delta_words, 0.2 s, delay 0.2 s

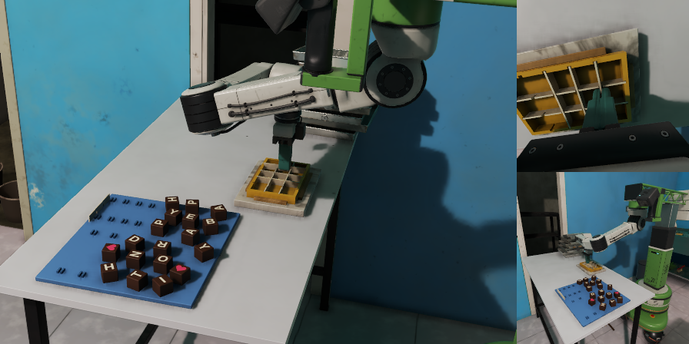R 97 764 1585, 2 100 0, 25 0 97, 1. Base. Camera 811, 2 45 90, 100 -4 0

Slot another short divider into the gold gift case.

R down 5 tipleft 1 open 12 B500500500
